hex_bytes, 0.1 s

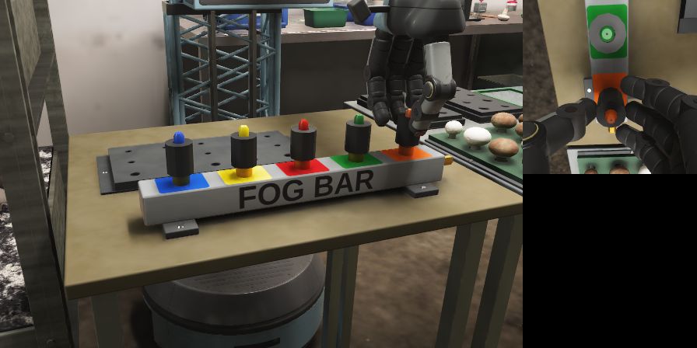R 204 184 651, 0 100 0, -24 0 97, 27, tips 0 -25 176, 30 19 177, 0 26 178, -30 18 177. Camera 293, 0 39 92, 100 0 0

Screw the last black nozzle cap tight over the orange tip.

800800800800800800D408007E880080080080080080080080080E7FF
